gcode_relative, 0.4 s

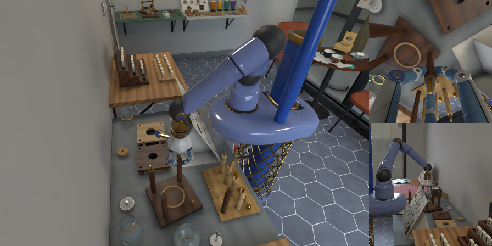R 419 244 157, 0 -1 -100, -89 -46 0, 16, tips 0 -17 146, 13 8 146, -14 8 146. Base. Camera 522 784 815, -17 -75 -64, -98 20 2

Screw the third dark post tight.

G91 G1 X-0.3 Y-0.2 Z-0.3 A0.2 B0.1 C-19.7 S1.3
M100 (thumb) 0.0 -1.1 1.1
M100 (index) 1.7 0.3 1.0
M100 (middle) -1.3 0.7 0.6
